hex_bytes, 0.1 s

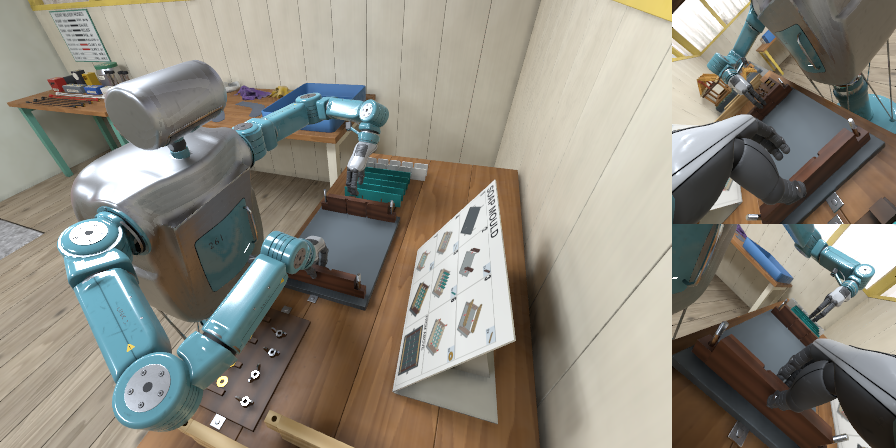R -91 582 545, 5 99 11, 36 -12 93, 14, tips 15 32 127, 22 62 126, 4 61 127. L 32 530 847, -1 100 5, 42 -4 90, 45, tips 15 -17 125, 21 -76 125, 4 -77 125. Base. Camera 660, -4 63 78, 100 7 0

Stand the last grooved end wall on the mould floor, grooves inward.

800800800800800800FFF800800800800800800800800800800800800800800800890800800800800800800800800800800800800
